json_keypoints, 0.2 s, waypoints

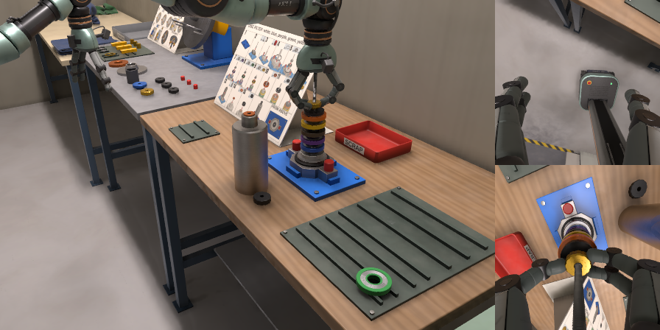R 660 -341 173, -1 0 -100, -81 59 1, 22, tips 0 -21 129, 12 19 130, -12 18 130. L 458 259 180, 0 0 -100, 0 -100 0, 126, tips 0 75 145, 12 -74 147, -12 -74 147. Base. Camera -168 -852 550, 66 58 -48, 64 -76 -3
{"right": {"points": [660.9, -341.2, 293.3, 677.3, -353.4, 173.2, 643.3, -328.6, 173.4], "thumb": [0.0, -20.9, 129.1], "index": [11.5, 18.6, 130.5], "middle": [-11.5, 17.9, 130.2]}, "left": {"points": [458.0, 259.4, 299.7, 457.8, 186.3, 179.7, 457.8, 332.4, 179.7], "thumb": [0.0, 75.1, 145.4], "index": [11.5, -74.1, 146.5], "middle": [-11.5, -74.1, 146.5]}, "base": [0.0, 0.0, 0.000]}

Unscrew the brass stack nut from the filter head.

{"right": {"points": [660.6, -340.9, 293.6, 673.4, -345.1, 173.6, 648.2, -336.1, 173.6], "thumb": [0.0, -10.6, 124.0], "index": [11.5, 9.4, 126.3], "middle": [-11.5, 9.9, 127.0]}, "left": {"points": [458.1, 259.5, 299.6, 458.0, 186.4, 179.6, 458.0, 332.5, 179.6]}}
